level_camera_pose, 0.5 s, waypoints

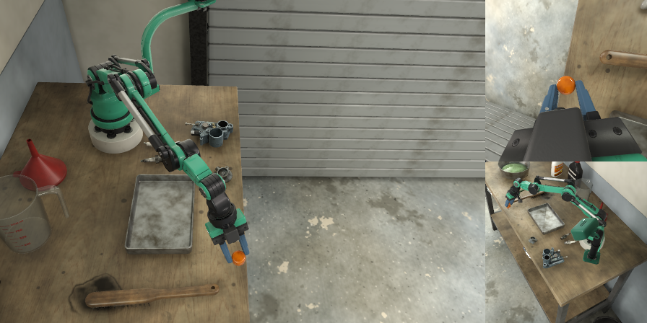R 33 775 457, 30 92 -23, -89 19 -41, 28. Camera 852, 4 73 68, 100 -6 0
R508694364530592477411519459028

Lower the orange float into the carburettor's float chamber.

R503685414536592483432513427023
